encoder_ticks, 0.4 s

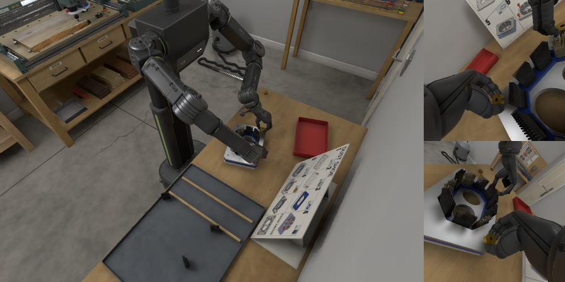R joints 82 19 -139 58 -7 39 75, 546 -107 905, 0 0 -100, -2 100 0, 16, tips 13 25 104, 20 55 105, 5 52 105, -9 36 47, -18 36 43. L joints 39 28 -76 100 7 -80 83, 481 74 905, 0 2 -100, -99 -17 -1, 17, tips 12 -23 104, 20 -51 105, 5 -53 105, -8 -36 47, -18 -35 43. Torso joints 885. Base. Camera 823 -736 1873, -41 48 -78, 80 59 -5
2985,2261,471,2703,1971,2487,2900,16,13,25,104,20,55,105,5,52,105,-9,36,47,-18,36,43,2488,2363,1183,3184,2123,1142,2989,17,12,-23,104,20,-51,105,5,-53,105,-8,-36,47,-18,-35,43,885,0,0,2048

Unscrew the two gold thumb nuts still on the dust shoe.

3014,2282,461,2764,1982,2429,2941,21,13,22,104,20,58,105,5,54,105,-9,36,46,-18,35,43,2500,2381,1179,3206,2143,1164,2950,23,12,-19,104,21,-55,105,5,-56,106,-9,-36,47,-18,-35,43,885,0,0,2048
